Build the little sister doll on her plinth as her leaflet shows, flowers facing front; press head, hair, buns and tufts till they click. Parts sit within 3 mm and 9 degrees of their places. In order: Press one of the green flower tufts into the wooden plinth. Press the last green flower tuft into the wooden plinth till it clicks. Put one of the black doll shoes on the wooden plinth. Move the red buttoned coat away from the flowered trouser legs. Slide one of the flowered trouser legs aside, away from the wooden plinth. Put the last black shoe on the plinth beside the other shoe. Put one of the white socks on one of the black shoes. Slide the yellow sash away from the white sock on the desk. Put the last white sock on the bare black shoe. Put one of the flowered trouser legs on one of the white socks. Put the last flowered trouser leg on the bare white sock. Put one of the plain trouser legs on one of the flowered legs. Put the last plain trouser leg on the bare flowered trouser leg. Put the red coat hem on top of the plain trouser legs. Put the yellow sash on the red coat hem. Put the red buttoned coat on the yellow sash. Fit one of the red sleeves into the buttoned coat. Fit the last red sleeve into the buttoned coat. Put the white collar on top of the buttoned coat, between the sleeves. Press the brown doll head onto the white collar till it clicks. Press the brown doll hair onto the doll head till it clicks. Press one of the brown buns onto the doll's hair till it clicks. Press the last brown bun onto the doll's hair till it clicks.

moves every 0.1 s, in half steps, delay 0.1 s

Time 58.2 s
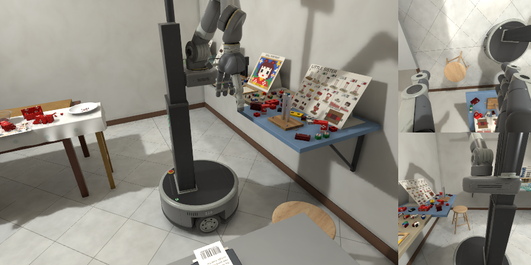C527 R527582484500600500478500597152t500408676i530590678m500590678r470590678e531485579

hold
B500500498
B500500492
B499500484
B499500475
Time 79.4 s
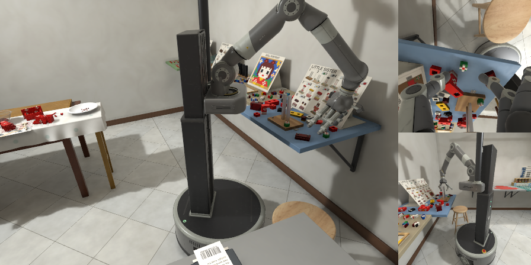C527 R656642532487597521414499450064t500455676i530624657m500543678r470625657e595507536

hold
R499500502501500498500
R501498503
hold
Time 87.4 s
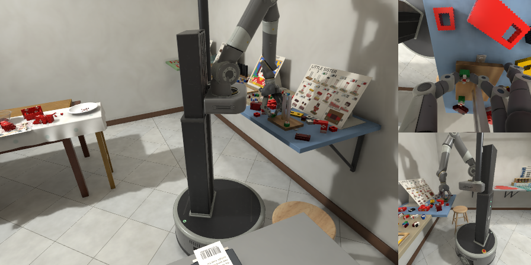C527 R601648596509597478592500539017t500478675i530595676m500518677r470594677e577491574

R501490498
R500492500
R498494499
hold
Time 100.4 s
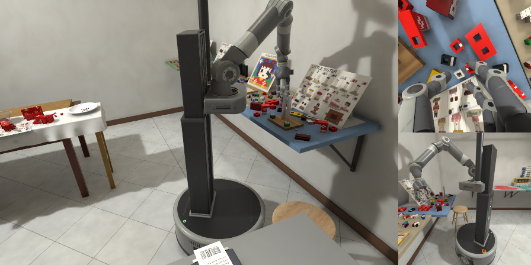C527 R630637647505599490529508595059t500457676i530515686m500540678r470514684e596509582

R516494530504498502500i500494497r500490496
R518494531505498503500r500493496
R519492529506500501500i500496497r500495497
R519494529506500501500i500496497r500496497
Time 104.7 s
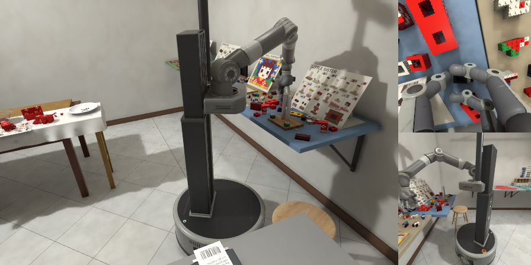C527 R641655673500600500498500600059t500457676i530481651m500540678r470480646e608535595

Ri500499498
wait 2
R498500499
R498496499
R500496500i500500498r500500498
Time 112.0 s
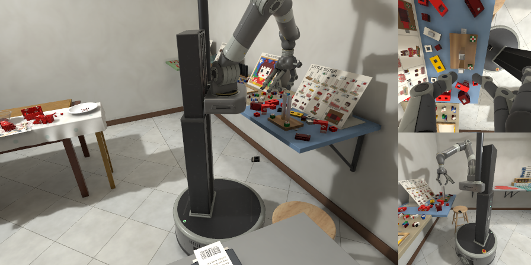C527 R612607587500600500407500464033t500471676i530623658m500527678r470623659e564496512

Rr500502498
hold
hold
R502500510500512500500
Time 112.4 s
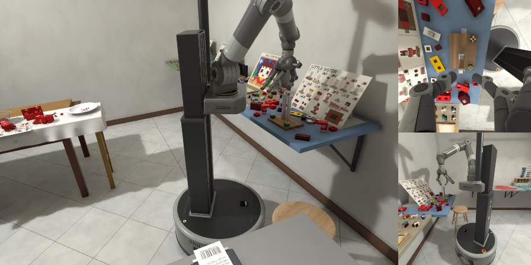C527 R612608587500600500407500464034t500470676i530624657m500527678r470623659e564496512

R502500519500528500500r500503497
R505500527500544500500
R506500529500558500500
R506500534500566500500
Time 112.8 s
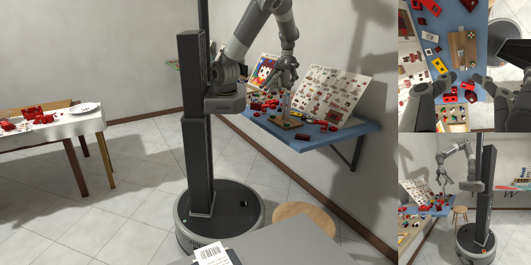C527 R613608591500600500401500483034t500470676i530624657m500527678r470623659e565494516

R506500534500568500500
R506500532501568498500
R505500531501568498500
R505500531500568500500
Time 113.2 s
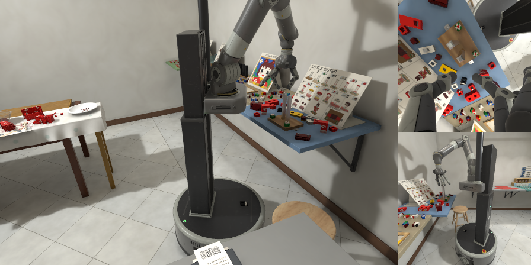C527 R614608598500600500406500535034t500470676i530625657m500527678r470622659e566490528

R505500531502568501500
R506500529503568499500
R505498527501570498500
R506498529500568500500
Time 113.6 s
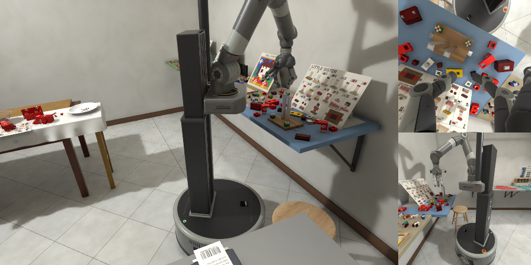C527 R615608605500600500437500578034t500470676i530625657m500528678r470622659e565486538

R505500531500568500500
R506500529502568501500
R504500529503568499500
R506500528501568498500
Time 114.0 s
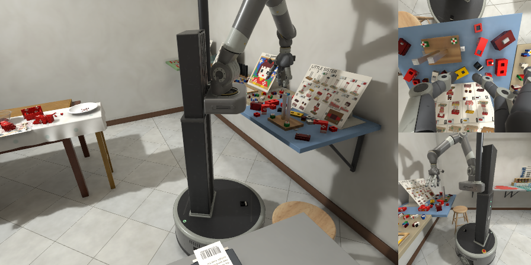C527 R616608612500600500485500599034t500470676i530625657m500528678r470622659e566485546

R506500529500568500500
R504500529500568500500
R505500527500568500500e510502521
R505500527503570499500e511502519
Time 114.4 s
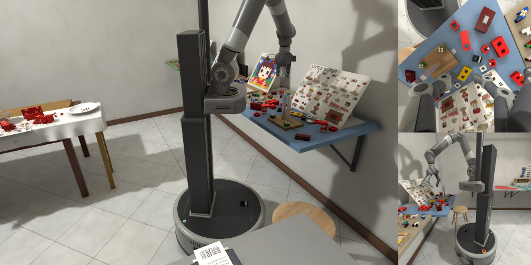C527 R618608618500600499538500593034t500470676i530625657m500528678r470622659e566485553

R506500528503570499500e507502521
R504500529500568500500
R504500529500568500500
R506500529501568498500
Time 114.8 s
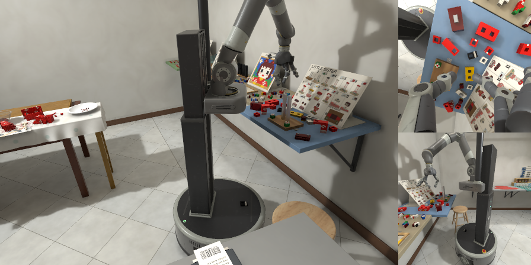C527 R619608624500600500580500560034t500470676i530625657m500528678r470622659e569485558

R504500529501568498500
R504498529501568498500
R505500527502568501500
R506500529502568501500
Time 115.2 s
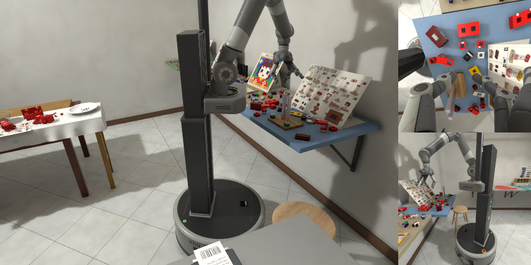C527 R620608631500600500599500512034t500470676i530625657m500528678r470622659e570486564

R504500529500570500500
R503500530501568498500
R504500529501568498500
R506500529501568498500e508508520
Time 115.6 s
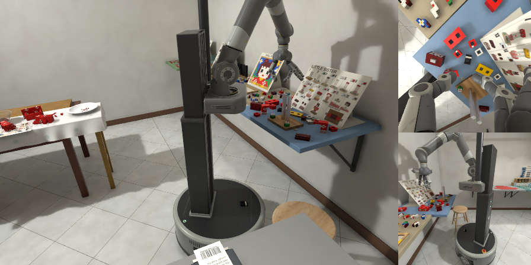C527 R621608637500600500591500459034t500470676i530625657m500528678r470622659e571487570

R505500531500568500500
R506500532500568500500
R504500533500570500500
R503500535501570498500
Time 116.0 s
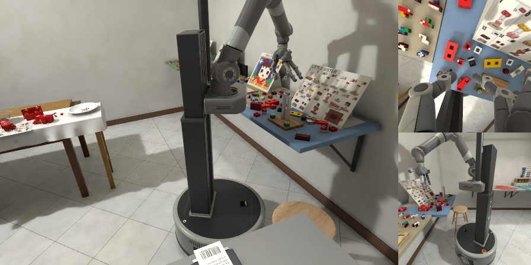C527 R622608644500600500558500419034t500470676i530625657m500528678r470622659e572489575

R505498536501568498500
R505500536501564498500
R506500537501560498500
R506500534500546500500
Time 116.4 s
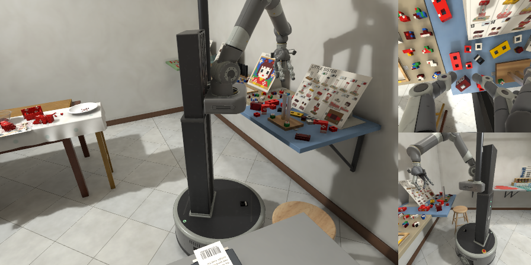C527 R623608652500600500509500400034t500470676i530625657m500528678r470622659e573491582

R505500527502528501500
R502500514503514499500
R500500504501504498500
hold
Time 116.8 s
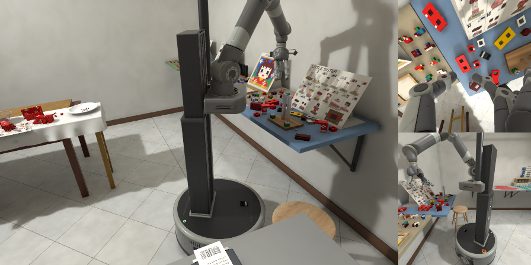C527 R624609658500600500484500401034t500470676i530625657m500528678r470622659e574493586

hold
R501500498
R501498498 B492500501
B479500501
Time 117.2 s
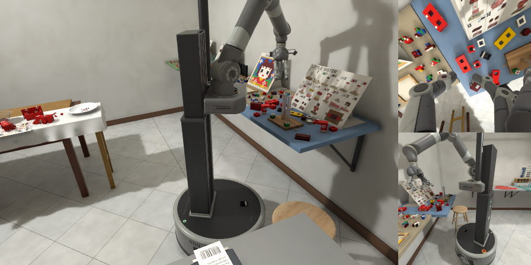C527 R624609658501600500484500401034t500470676i530625657m500528678r470622659e574493586

B466500500
B455500500
B447500500
B442500500
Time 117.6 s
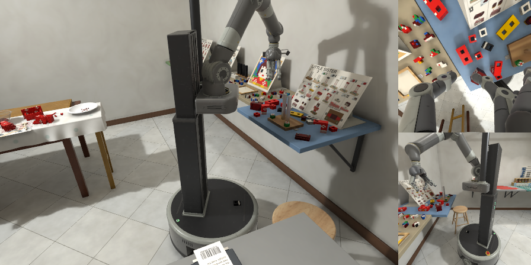C527 R611609660500600500485500401034t500470676i530625657m500528678r470622659e560493589

B441500500
B444500500
B452500500
B462500500
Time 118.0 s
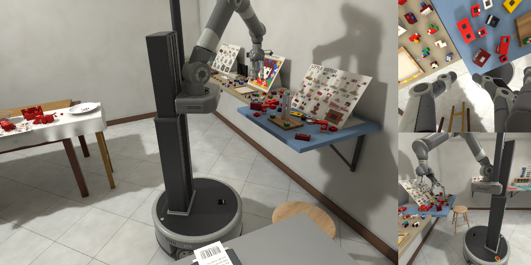C527 R585608665501600500485500401034t500470676i530625657m500528678r470622659e535493593

B475500500
B489500500
hold
hold
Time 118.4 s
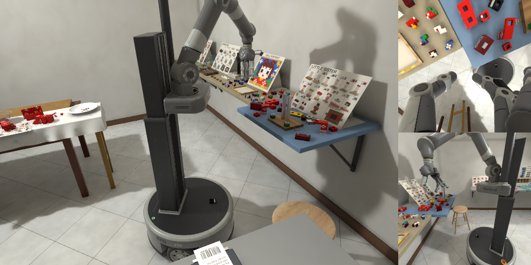C527 R574608667501600500485500401034t500470676i530625657m500528678r470622659e524493596

hold
hold
R501504498
R501516498e500516500
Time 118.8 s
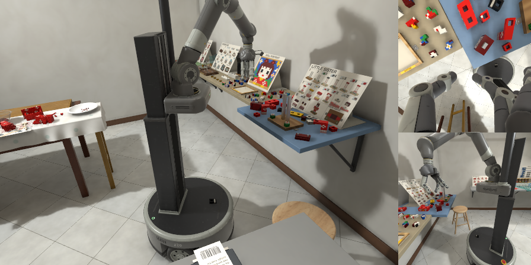C527 R574608667501600500485500401034t500470676i530625657m500528678r470622659e524493596

R500532500e500534500
R500544500e500544500
R500548500e502544501
R500548500e502542501
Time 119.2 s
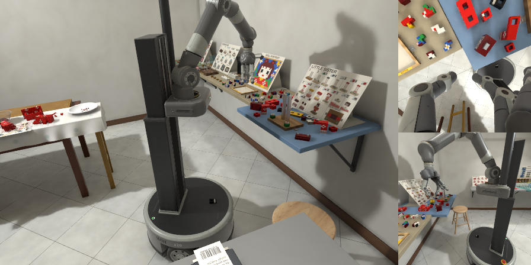C527 R574615667501600500485500401034t500470676i530625657m500528678r470622659e524499596

R500538500e500540500
R500522500e495532497
hold
hold
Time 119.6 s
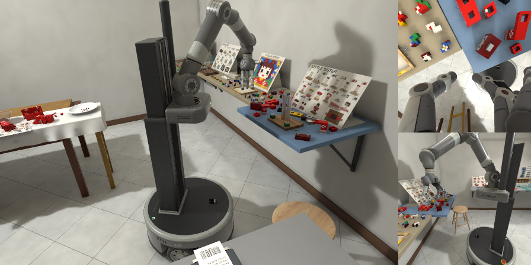C527 R575624667501600500485500401034t500470676i530625657m500528678r470622659e524507596

hold
hold
hold
R495498479t500492500m500508500
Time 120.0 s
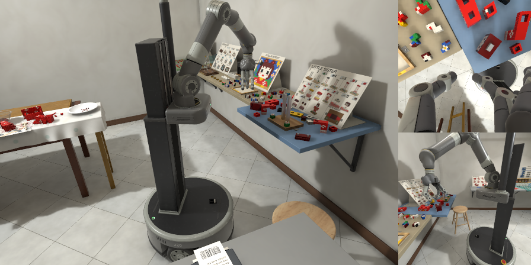C527 R575623667501600500485500401034t500470676i530625657m500528678r470622659e524508596

R489496454
R483490425501498503500
R478488404500498504500
R476488395500500504500
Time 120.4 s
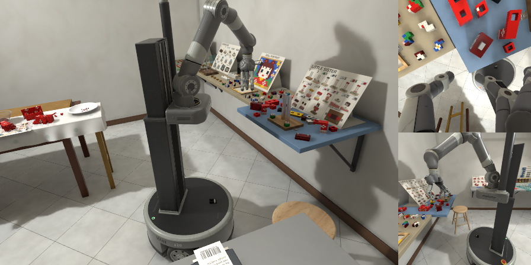C527 R572622658500600500485500401048t500463676i530625657m500535678r470622659e520504590

R474490389499500506500
R473494387499498506500
R473496387499498506500
R474498389499498506500
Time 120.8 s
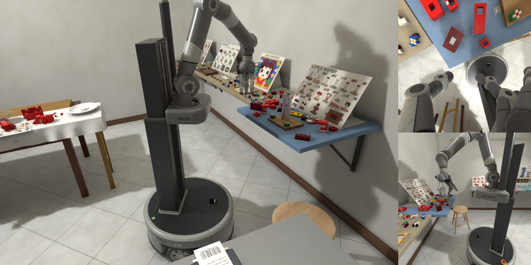C527 R567620634497600501486501401050t500462676i530625657m500535678r470622659e507496579

R474502389499498506500
R473508388499498506500
R473514388499498506500
R473520391499498506500
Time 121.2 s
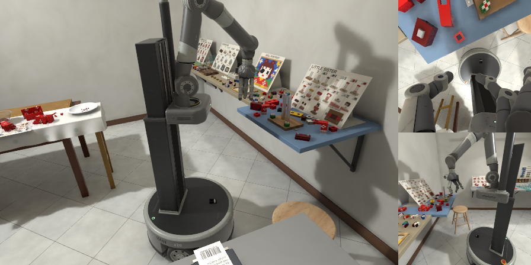C527 R561621609493600502488501401050t500462676i530625657m500535678r470622659e494493572

R473528393498496508500
R473540397498496508500
R474552404498498508500
R474568416498498508500
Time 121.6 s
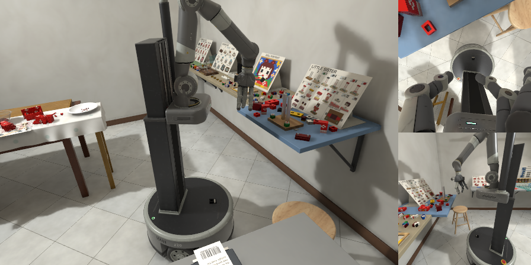C527 R554627586488599502490501400050t500462676i530625657m500535678r470622659e491492569

R476584430499496506500
R480598450499496506500
R481606466499496506500
R481610475497496505500e614544476
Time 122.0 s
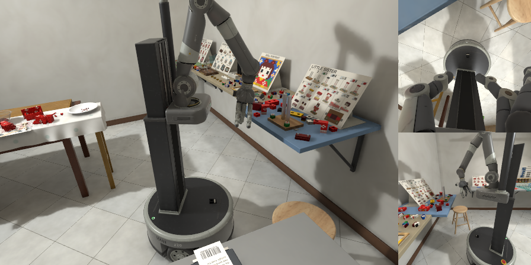C527 R549645570483598503493502400050t500462676i530625657m500535678r470622659e506495565

R481610480498496504500
R478610485499496502500
R476612486499498502500
R474610489499498502500
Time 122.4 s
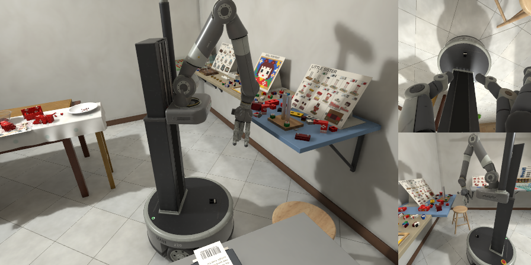C527 R544669565478598502496501400050t500462676i530625657m500535678r470622659e531507560

R473610491499498502500
R470610494
R466608497498498499500
R465608498
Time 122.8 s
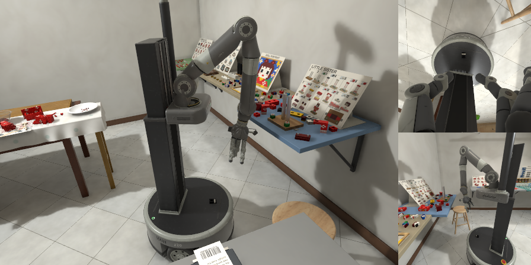C527 R538694563475597502497501400050t500462676i530625657m500535678r470622659e554528559

R462608501
R461606503
R461604503499498497500
R458604504e535628524
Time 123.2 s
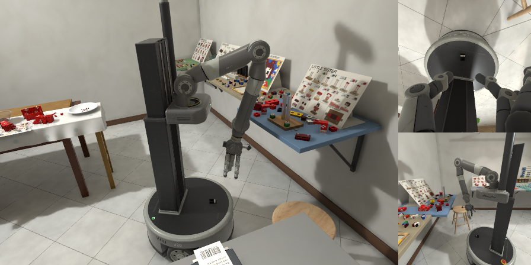C527 R529718563475597501498501400050t500462676i530625657m500535678r470622659e569555562

R455604505e526626524
R454600507498498499500e515624523
R454592507
R454584507e498606526
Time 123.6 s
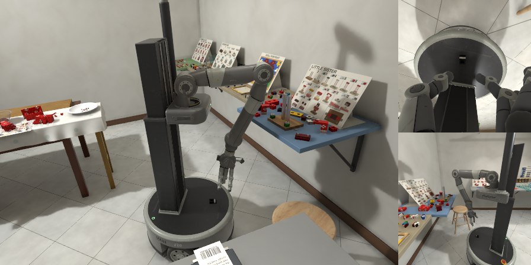C527 R520741564475597501499500400050t500462676i530625657m500535678r470622659e575583566

R456576507
R464568505498498499500
R471560504
R479554503
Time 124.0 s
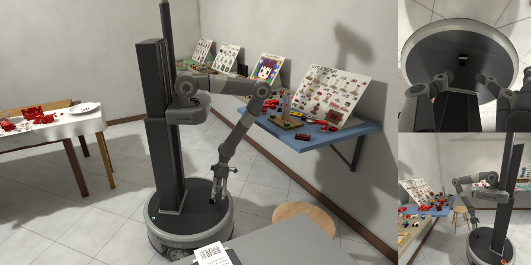C527 R511759566475597500500500400050t500462676i530625657m500535678r470622659e574605571

R484546501
R491532500
R496520500
hold
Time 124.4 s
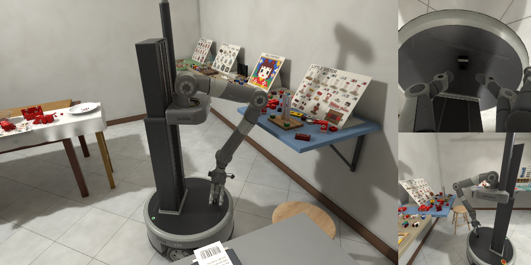C527 R507769566475597499500499400050t500462676i530625657m500535678r470622659e571616571

hold
hold
R500500500
R497502501501500498500t500504500m500496500r500502498
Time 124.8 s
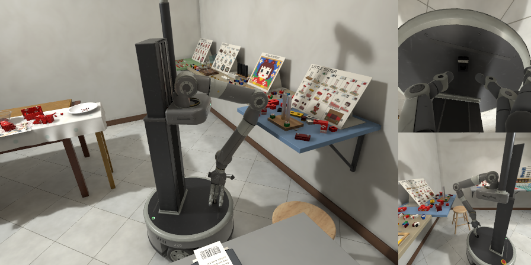C527 R507770566476597499500499400050t500462676i530625657m500535678r470622659e571617571

R493512501502500492500t500505499i500498502m500492499r500501499e493518510
R487522503501500485500t500503500i500500501m500498500r500502498e487534518
R483530503500498482500t500507499i500498502m500491498r500502498e482546514
R485534504500498482500t500500501i500501499m500501501r500505496e479552510
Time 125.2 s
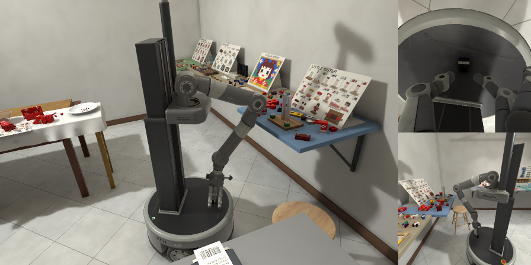C527 R505774566483599500501500400041t500466676i530624657m500531677r470621660e569621573

R490536502499500488500t500499500m500502501e482544505
R497532501r500503497e486532502
R499526502501500498500t500499500e489522499
R499520502e491518500
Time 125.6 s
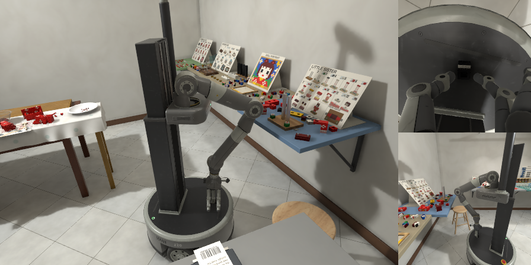C527 R503781567489599500501500400042t500466676i530625657m500531678r470625657e566630574

R500514500
R500508500
hold
R500500500
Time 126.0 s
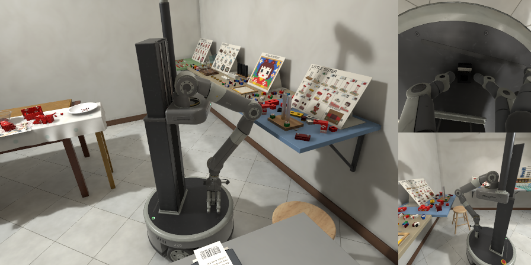C527 R503784567490599500501500400042t500466676i530625657m500531678r470625657e564633574

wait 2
R500498500t500508500m500492500
R500496500t500512500m500488500
Rt500501500m500498500
Rt500504499i500497503m500494498r500497502
Rt500506498i500493506m500490496r500493506
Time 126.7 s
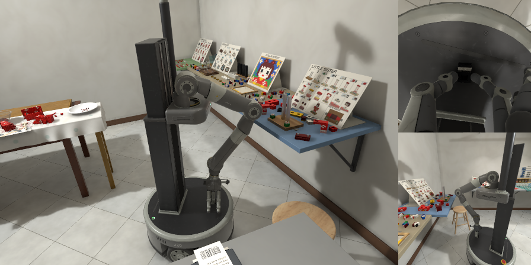C527 R503783567490599500501500400028t500473676i530625657m500525679r470625657e565632574

Rt500509498i500493506m500487496r500492506
Ri500492506r500492506
Ri500492506m500490497r500492506
Ri500492506r500492505
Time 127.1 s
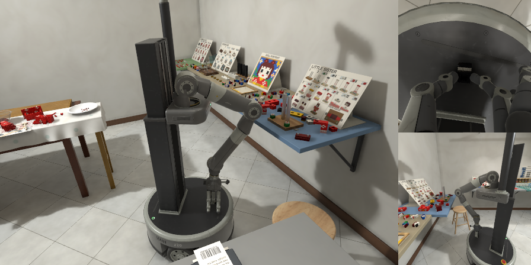C527 R503783567490599500501500400026t500473676i530618663m500522677r470616663e565632574

Ri500492505r500492505
R498498499i500492505r500492505
R498494499i500492505r500492505
R500490500i500492505r500492504
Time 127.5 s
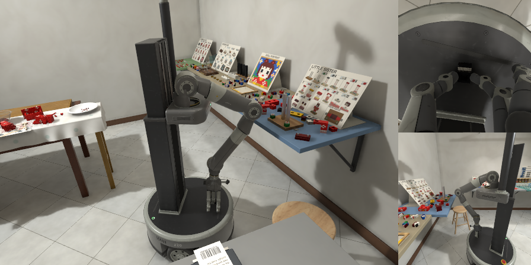C527 R503783567490599500501500400025t500474676i530607670m500522677r470607670e565632574

R502486501i500492504m500492498r500492504
R502476501i500496502r500496502
R501466498t500502500i500501499m500498501r500502500
R505460498500500504500t500503500m500497500
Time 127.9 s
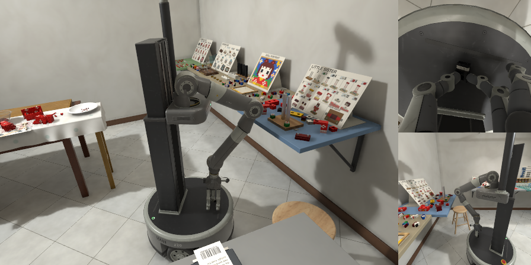C527 R503779567490599500501500400013t500479674i530598675m500515675r470598674e566629574

R510454498499500511500t500504499i500501499m500495499r500501499e520448501
R513452497499500515500t500505499i500498501m500494498r500498501e521440502
R514456498501500516500t500498501i500521486m500506502r500519488e519442498
R513468497500500513500r500521486e513456491
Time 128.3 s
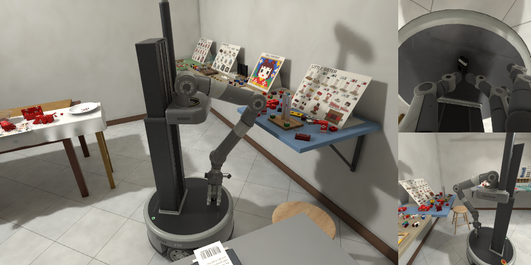C527 R505770567483599500501500400006t500482674i530600674m500511675r470600674e570619574

R508482497500500509500i500519487m500508503r500516489e509472491
Ri500509493r500506495e504490493
R500498500r500505496
Ri500502498r500505496
